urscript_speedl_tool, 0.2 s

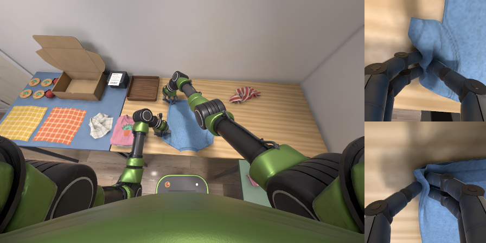R -82 811 569, 0 100 0, 100 0 -1, 5, tips 0 -13 145, 12 10 146, -12 10 146. L -122 810 321, 0 100 0, 100 0 -4, 7, tips 0 13 145, 12 -12 146, -12 -9 147. Base. Head 0 63. Camera 829, 0 89 45, 100 0 0

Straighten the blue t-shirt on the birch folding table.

speedl(in_tool([0.000, 0.003, 0.000, 0.00, 0.00, 0.00]), a=5) # right
rq_move(254) # right
set_thumb([0.000, 0.016, 0.000]) # right
set_index([0.000, -0.011, -0.001]) # right
set_middle([0.000, -0.010, -0.001]) # right
speedl(in_tool([-0.001, 0.006, 0.000, 0.00, 0.00, 0.00]), a=5) # left
rq_move(255) # left
set_thumb([0.000, -0.011, 0.000]) # left
set_index([0.000, 0.015, 0.000]) # left
set_middle([0.000, 0.018, 0.001]) # left
set_base([0.000, 0.000, 0.00])
set_head([0.00, 0.00])
